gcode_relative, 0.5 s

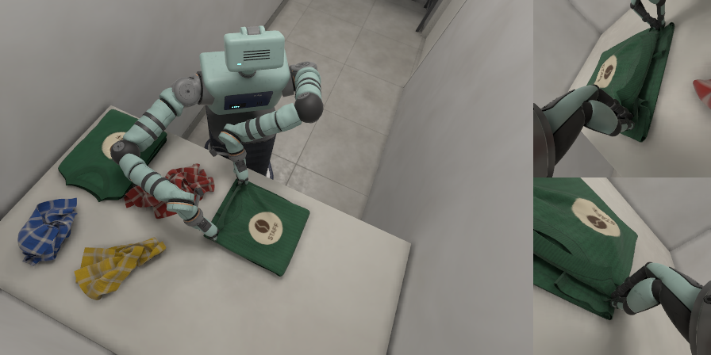R 616 -221 854, 0 0 -100, 76 65 0, 0, tips 11 30 104, 18 39 105, 4 40 105. L 431 -81 853, 0 0 -100, -95 -30 0, 0, tips 13 -30 105, 18 -41 105, 3 -39 105. Base. Camera 919 -195 1898, -42 19 -89, 22 97 10

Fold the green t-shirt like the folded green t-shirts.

T1 G91 G1 X-4.7 Y-6.7 Z0.6 A0.0 B0.0 C0.0 S34.4
T1 M100 (thumb) -3.8 -50.7 20.4
T1 M100 (index) 3.8 50.0 15.1
T1 M100 (middle) -0.7 34.1 7.9
T2 G91 G1 X-2.8 Y-7.6 Z-0.1 A0.0 B0.0 C0.0 S33.2
T2 M100 (thumb) -4.8 52.3 20.1
T2 M100 (index) 3.4 -48.9 15.1
T2 M100 (middle) -1.2 -35.5 7.0
